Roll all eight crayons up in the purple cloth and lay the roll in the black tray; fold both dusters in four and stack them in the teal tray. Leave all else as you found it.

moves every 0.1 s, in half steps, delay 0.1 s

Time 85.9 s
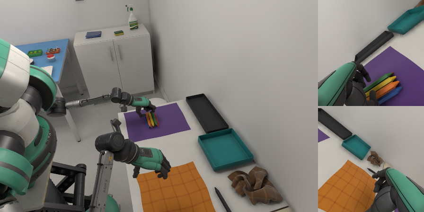C539 R486649349500600500597500522080t515488623i517606624m504561610r487565615l474579609e445633266 L476687465525597506406526478012t518472607i517434608m506456574r490460566l479461560e356660458

Rr501496473l502487464
Rm501499495l500500483
hold
R516508499t500505501i500495501m500500499r500500499l500501497 L493488510500504504500
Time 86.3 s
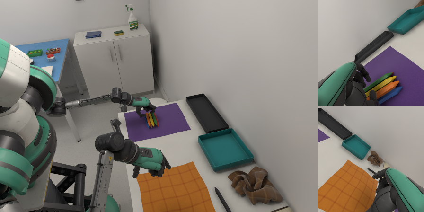C539 R486649349500600500597500522072t515488623i515605624m506544575r490540567l478538562e445633266 L476687465525597506406526478012t518472607i517434608m506456574r490460566l479461560e356660458

R544524496500498500500t500511501i500489501 L483470527499510511500
R564534495t500512501i500488501 L477456540498514513500
R571536494500498500500t500511499i500487495 L474454545498516514500
R571538494t500510494i500487487 L475456543497516516500
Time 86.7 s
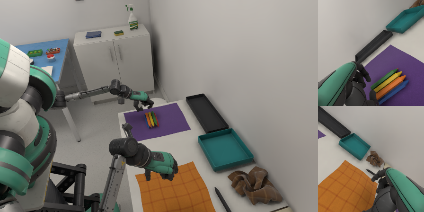C539 R496654348500600500597501523054t515499624i516593625m506544574r490540566l478539560e445633266 L472680471518598504403519485012t518472607i517434608m506456574r490460566l479461560e355654465

R570538493501498498500t500512486i500487483 L474456541497516516500
R570536493t501511484i501490488l501500500 L471460537497514512500
R571536494501498498500t501509488i501490495 L469470534498510510500
R571536494501498498500t501511494i501491499 L468476531500506509500
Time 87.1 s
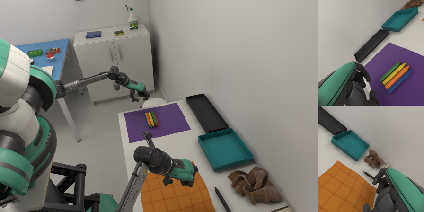C539 R511663347499600500597501525031t516514610i516576608m506544574r490540566l479539560e446635268 L465672480509600500400509495012t518472607i517434608m506456574r490460566l479461560e355644473

R571536496501498498500t501510498i501495500 L467480528501504507500
R571536494501498498500t500502499i501496499r500500499l500500499 L465482528499506506500
R571536494499498497500t500507498i502490496m500500498r500500497l500500498e516498527 L465484528499506506500
R571536496499498497500t500499500i500499500m500499500r500500499l500500499 L465482528499506506500
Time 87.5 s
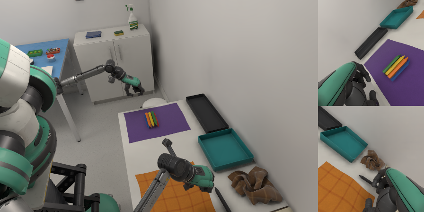C539 R527671345499600500596501527018t517523606i517568607m506544574r490540566l479539559e449637274 L458667486504600500400504500012t518472607i517434608m506456574r490460566l479461560e351640475

R571536496501498498500t500502500i499503501m500500501r500500501l500500501 L465482528499506506500
R567538494501498498500m500500501 L473488520
R561534493 L488494507501502503500
R551530495 L497498501
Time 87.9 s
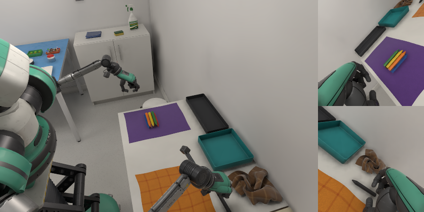C539 R542679344499600500596501528016t517525606i517568607m506543574r490540566l478539560e453636282 L451664491501600499400501503012t518472607i517434608m506456574r490460566l479461560e348639475

R537530497501498498500
R525528499
R515524501
R509524500
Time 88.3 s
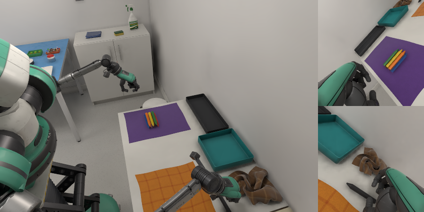C539 R549685343499600500596501529016t517526606i517569607m506544574r490540566l478539560e455636289 L451664491500600500400500503012t518472607i517434608m506456574r490460566l479461560e348639475

R509524500
R509524500
R509524500
R507520499
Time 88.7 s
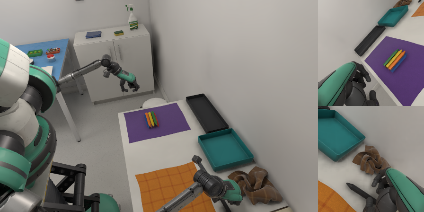C539 R551691344499600500596501529016t517526606i517569607m506544574r490540566l478539560e456637292 L451664491500600500400500503012t518472607i517434608m506456574r490460566l479461560e348639475

hold
hold
hold
hold
R500510500
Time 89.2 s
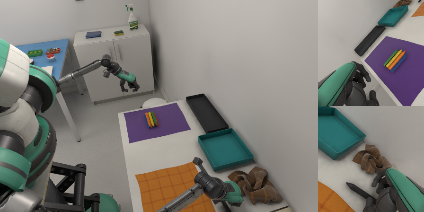C539 R552693344499600500596501529016t517526606i517569607m506544574r490540566l478539560e456637294 L451664491500600500400500503012t518472607i517434608m506456574r490460566l479461560e348639475

R500520500
R498522499
R499520497
R501516498
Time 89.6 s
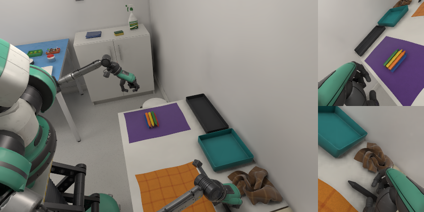C539 R551697343499600500596501529016t517526606i517569607m506544574r490540566l478539560e456638294 L451664491500600500400500503012t518472607i517434608m506456574r490460566l479461560e348639475

R500512500
R500508500
R500508500
R500510500
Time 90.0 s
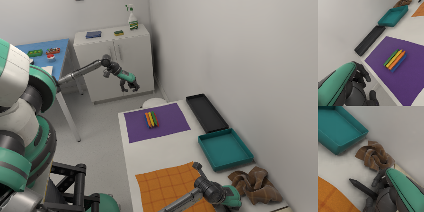C539 R552699343499600500596501529016t517526606i517569607m506544574r490540566l478539560e455639295 L451664491500600500400500503012t518472607i517434608m506456574r490460566l479461560e348639475

R500510500
hold
Rt500500501
hold
Ri500500501
Rt501503500i500498501
Rt501505500i501496501
Ri501495501
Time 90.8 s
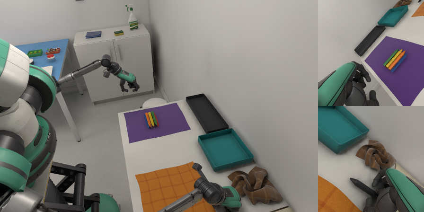C539 R552701343500600500596500529015t517526607i517568607m506544574r490540566l478539560e455639296 L451664491500600500400500503012t518472607i517434608m506456574r490460566l479461560e348639475

Ri500495500
Ri500495500
Rt500501500i500495500
Rt500502500i501495501
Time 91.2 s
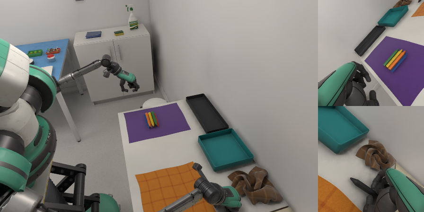C539 R552701343499600500596500529008t518531607i518563608m506543574r490540566l478539560e455639296 L451664491500600500400500503012t518472607i517434608m506456574r490460566l479461560e348639475

Ri500500501
Rt500501499i500499499m500500499r500500499l500500499
Rt500503498i500497498m500500497r500500497l501500497
hold
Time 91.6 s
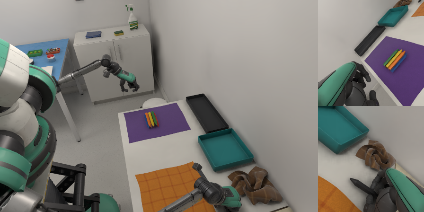C539 R552701343499600500596500529005t518531607i518560608m506543574r490540566l478539560e455639296 L451664491500600500400500503012t518472607i517434608m506456574r490460566l479461560e348639475

Rt500504499i500496499m500500497r500500497l501500497
Rm500500497r500500497l501500498
Ri501496499m500500497l500500498
Rm500500497r500500497l500500498
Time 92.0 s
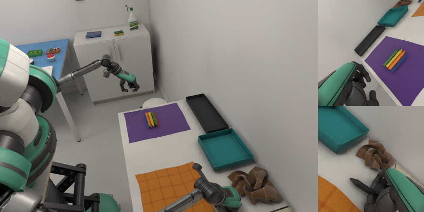C539 R552701343499600500596500529004t518532607i518559607m506544570r490540562l479539556e455639296 L451664491500600500400500503012t518472607i517434608m506456574r490460566l479461560e348639475

R498500499
R498494499m500500497r500501498l500501498
R500486500
R502480501
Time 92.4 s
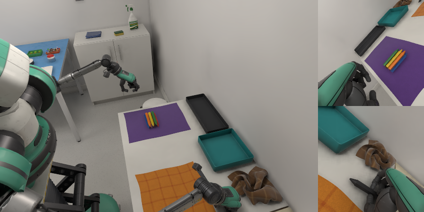C539 R551701343499600500596501529004t518532607i519559608m507544567r490540559l479540554e455639296 L451664491500600500400500503012t518472607i517434608m506456574r490460566l479461560e348639475

R500480500m500501499r500501499l500501499
R500480500
R500478500
R496470500t501503498r499501499
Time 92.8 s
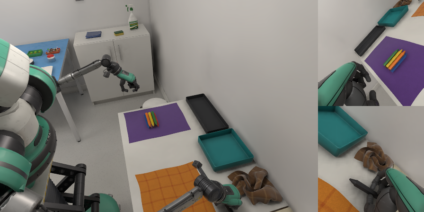C539 R551697343499600500596501529004t518532607i519559608m507544565r490541558l478541553e455639295 L451664491500600500400500503012t518472607i517434608m506456574r490460566l479461560e348639475

R490464502e500492476
R486462502e500490476
R486464502
R492476503500500500500
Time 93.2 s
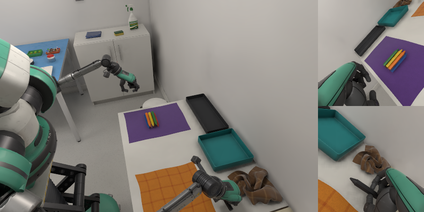C539 R550690344500600500596500529005t518532607i519559608m507545565r490542557l478541552e455637290 L451664491500600500400500503012t518472607i517434608m506456574r490460566l479461560e348639475

hold
hold
hold
R474488512500502500500
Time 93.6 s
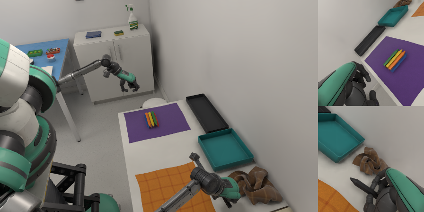C539 R549687344500600500596500529005t518532607i519559608m507545565r490542557l478541552e455637289 L451664491500600500400500503012t518472607i517434608m506456574r490460566l479461560e348639475

R450478525500504500500
R442476528500504500500
R442478528500504500500
R442478528499504502500
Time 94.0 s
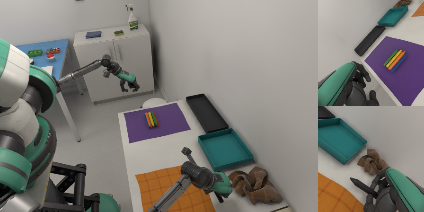C539 R541683348500600500596500527005t518532607i519559608m507545565r490542557l478541552e453638285 L451664491500600500400500503012t518472607i517434608m506456574r490460566l479461560e348639475

R442478528499504502500
R442478528
R446480525499502502500
R468486516499502502500
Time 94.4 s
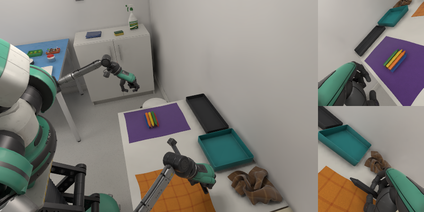C539 R530679354501600500597499524005t518532607i519559608m507545565r490542557l478541552e451640282 L451664491500600500400500503012t518472607i517434608m506456574r490460566l479461560e348639475

R490494506
hold
hold
hold
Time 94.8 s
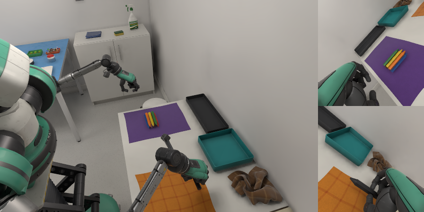C539 R524677357500600500597500523005t518532607i519559608m507545565r490542557l478541552e450641282 L451664491500600500400500503012t518472607i517434608m506456574r490460566l479461560e348639475

B500505500
B500513500
B500521500
B500529500
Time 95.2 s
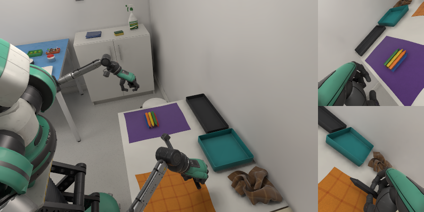C539 R524677358500600500597500523005t518532607i519559608m507545565r490542557l478541552e450640285 L451664492500600501400500503012t518472607i517434608m506456574r490460566l479461560e348639477

B500537500
B500544500
B500549500
B500553500
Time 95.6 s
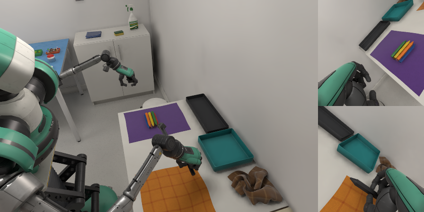C539 R520677374500600500597500523005t518532607i519559608m507545565r490542557l478541552e446640300 L447664508500600500400500503012t518472607i517434608m506456574r490460566l479461560e344639492

B500555500
B500556500
B500556500
B500555500
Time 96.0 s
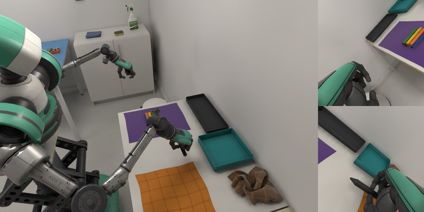C539 R515677394500600500597500523005t518532607i519559608m507545565r490542557l478541552e441640323 L442664529500600500400500503012t518472607i517434608m506456574r490460566l479461560e339639515

B500551500
B500546500
R500500496 B500540500
B500533500
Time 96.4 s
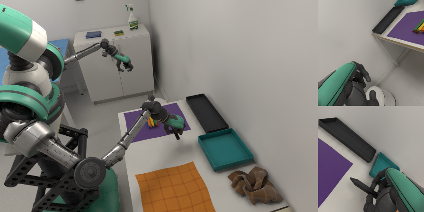C539 R509677420500600499597500523005t518532607i519559608m507545565r490542557l478541552e436640345 L436664554500600500400500503012t518472607i517434608m506456574r490460566l479461560e333639537

B500525500
B500517500
B500508500
hold
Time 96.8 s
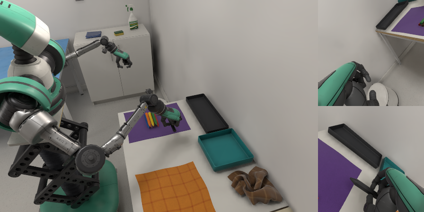C539 R507677430500600499597500523005t518532607i519559608m507545565r490542557l478541552e433640356 L434664564500600500400500503012t518472607i517434608m506456574r490460566l479461560e331639548

hold
E495501
E478505
E458510
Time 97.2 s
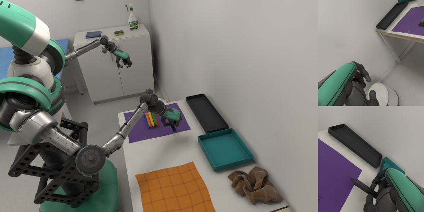C539 R507677430500600500597500523005t518532607i519559608m507545565r490542557l478541552e433640356 L434664565500600500400500503012t518472607i517434608m506456574r490460566l479461560e331639549

E450512
E461509
hold
hold
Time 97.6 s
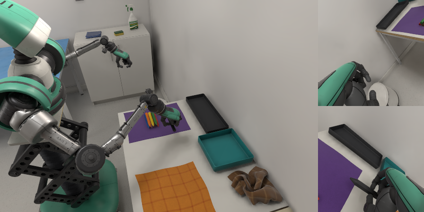C539 R507677431500600500597500523005t518532607i519559608m507545565r490542557l478541552e433640357 L434664565500600500400500503012t518472607i517434608m506456574r490460566l479461560e331639549

hold
hold
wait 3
Lt500502503i499497504m500500503r500500501
Lt500511513i498485514m499496521r500503509l500500502
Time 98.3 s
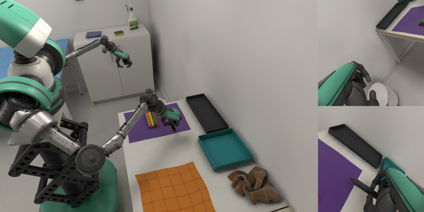C539 R507677430500600500597500523005t518532607i519559608m507545565r490542557l478541552e433640356 L434664565500600500400500503012t518472607i517434608m506456574r490460566l479461560e331639549

Lt502526517i500472516m498475542r498491538l501501522
Lt498533512i503468510m498451545r496457553l497480545
Lt498527504i504480503m498443528r496439543l491446542
Lt497514500i504490499m500466509r499448517l492437519
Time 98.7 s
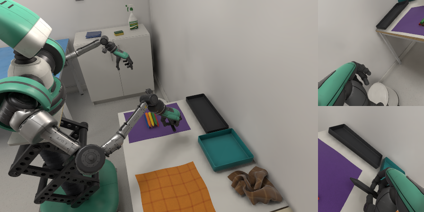C539 R507677431500600500597500523005t518532607i519559608m507545565r490542557l478541552e433640356 L434664565500600500400500503062t518497624i517405625m504434617r488451605l480461585e331639549

Lt499506499i502496499m500482500r501471501l494455497
Lr501487498l501484494
R498500501 L500500498t500497501i501501501m500502500r500499499l501506503
R481502520 L501504480t499491501i501508501m500511500r500508499l502507504
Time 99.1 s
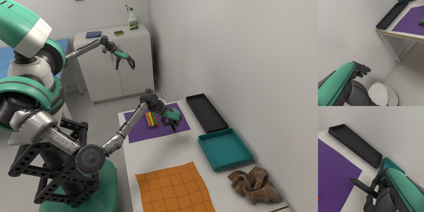C539 R507677431500600500597500523005t518532607i519559608m507545565r490542557l478541552e433640356 L434664565500600500400500503096t516511623i521395624m504395625r488395622l472398604e331639549

R461506542 L500508457500502500500t499489501i500512501m500512500r500511499l501506503
R453508553 L500510447t500488500i500512500m500511500r500511500l500507502
R450508554 L501510445500504500500t500490500i500510500m500511500r500512500l500508502
R450508554 L501510445t500491500i500503500m500505500r500505500l500503501
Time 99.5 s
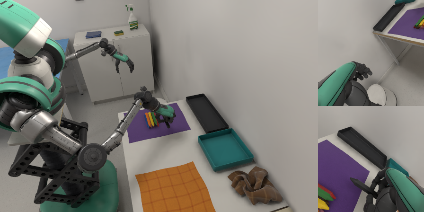C539 R499678439500600500597500523005t518532607i519559608m507545565r490542557l478541552e432643360 L434666556500600500400500505074t515498625i521409626m504409625r487408622l472409608e330640548

R453508553 L500510447500502500500t500496500i500504500m500504500r500505500l500502500
R453510553 L500508447500502500500t500501500i500499500m500501500r500502500l500501500
R453510553 L501510445498504500500t500497500i500502500m500502500
R454510549e499510529 L503510445t500499500
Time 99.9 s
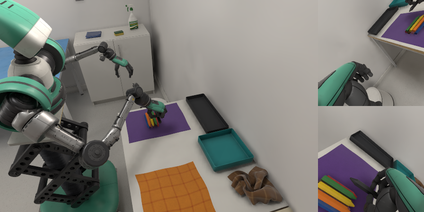C539 R489680450500600500597500523005t518532607i519559608m507545565r490542557l478541552e432647366 L434668545500600500400500506064t515493625i521413626m504415626r488415622l472413609e328642546

R461512544502500500500 L501510445500502500500t500499500i500500499
R472516532 L501510445500504500500t500495500i500503500m500502500
R478520522500500500500 L501510445t500501500i500499500m500500499
R487522513 L503510445500502500500t500500499i500502500
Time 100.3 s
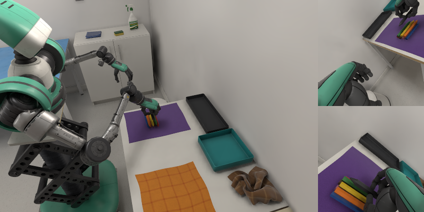C539 R480684460500600500597500523005t518532607i519559608m507545565r490542557l478541552e431649372 L434671532500600500400500509059t515489625i521415625m504416626r488415622l472413609e329643545

R492524508 L502510447500502500500t500502500m500499500
R494526507 L502510447500504500500
R495526505 L500508447
R497516503 L500504467
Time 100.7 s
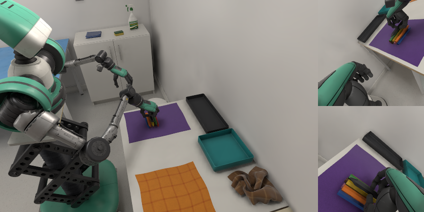C539 R479689462500600500597500523005t518532607i519559608m507545565r490542557l478541552e430651374 L435673520500600501401500511061t515491625i521416625m504415625r488415622l472413609e331644545

L499502487
L500500498
hold
hold
R498504500
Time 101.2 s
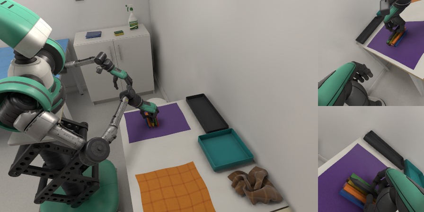C539 R478691462500600500597500523005t518532607i519559608m507545565r490542557l478541552e429652375 L435674517500600500401500511061t515491625i521416625m504415625r488415622l472413609e332645545

R498508500
R499510498
R499510498
R498508500
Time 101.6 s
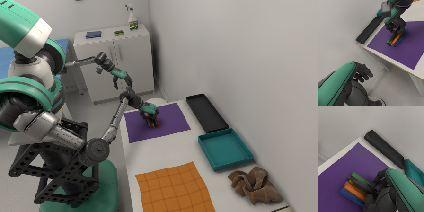C539 R478692462500600500597500523005t518532607i519559608m507545565r490542557l478541552e429652374 L435674517500600500401500511061t515491625i521416625m504415625r488415622l472413609e332645545

R500506500
R500504500
R498504500
hold
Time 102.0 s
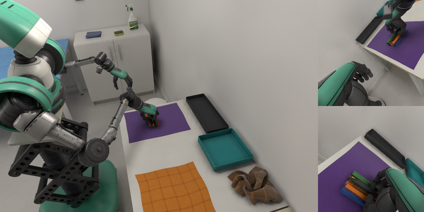C539 R478694462500600500597500523005t518532607i519559608m507545565r490542557l478541552e428653374 L435674517500600500401500511061t515491625i521416625m504415625r488415622l472413609e332645545

hold
hold
Rt500502499
Rt500501500i500499500
Rt500499500i500501500
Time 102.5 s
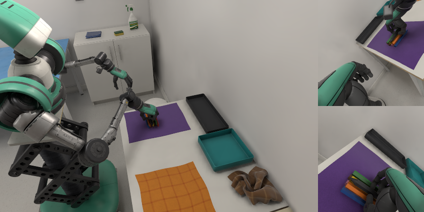C539 R478694462500600500597500523004t518532607i519559608m507545565r490542557l478541552e428653374 L435674517500600500401500511061t515491625i521416625m504415625r488415622l472413609e332645545

Ri500501500
Rt500498500i500502499
Rt500497500i500502500
Rt500494501i500506500m500500501r500500501l500500501
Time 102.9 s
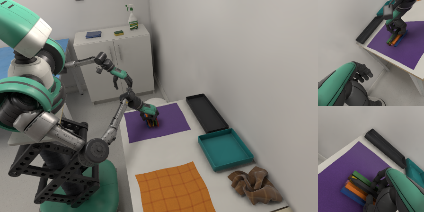C539 R478694462500600500597500523007t518531607i519561608m507545565r490542557l478541552e428653374 L435674517500600500401500511061t515491625i521416625m504415625r488415622l472413609e332645545

Rt499496500i499505500m500499505r500499504l501498503
Rm500500506l500499503
Rt499501499m500500506r500500504
Rm500500505r500501503l500500502
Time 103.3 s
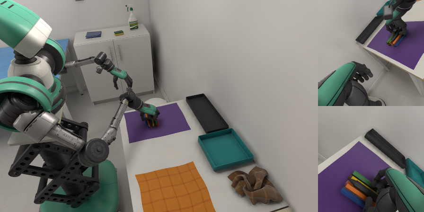C539 R478694462500600500597500523014t517526607i518567608m507544570r490541561l478540555e428653374 L435674517500600500401500511061t515491625i521416625m504415625r488415622l472413609e332645545

Rr500500502
Rr500500502l501500502
hold
Rr500500502l500500502
R500498500r500499501
R500486500
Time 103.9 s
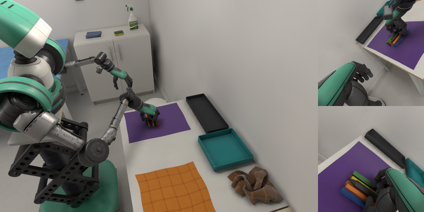C539 R478694462500600500597500523013t517527606i518567608m507544574r490542564l478540558e428653374 L435674517500600500401500511061t515491625i521416625m504415625r488415622l472413609e332645545

R500474500r500499501l501499501
R497468493
R495470485t500497500i500502500
R490474473500492500500t499492501i499508500e504488464
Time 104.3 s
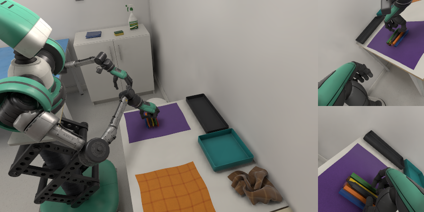C539 R478689461500600500597500523013t517527606i518567608m507544574r490540566l479539560e429652374 L435674517500600500401500511061t515491625i521416625m504415625r488415622l472413609e332645545

R483478459500482500500t498488502i498512501
R480480446500478500500
R475482441500476500500
R475482439500478500500
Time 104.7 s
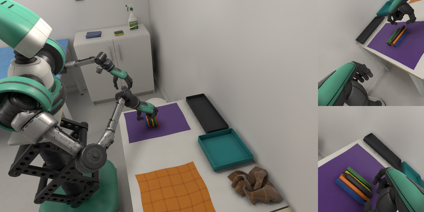C539 R475684453501600500594499534029t516516608i516578609m507544574r490540566l479539560e428649363 L435674517500600500401500511061t515491625i521416625m504415625r488415622l472413609e332645545

R476482437500478502500t500499500
R476484437500476502500
R475484441500478502500
R484488461500486500500
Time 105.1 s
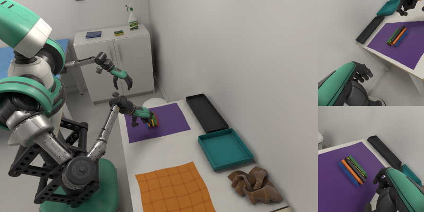C539 R470681441501600500588499548032t515515608i516579609m507544574r490540566l479539560e423644345 L435674517500600500401500511061t515491625i521416625m504415625r488415622l472413609e332645545

R495496486
R500500500500500502500
hold
hold
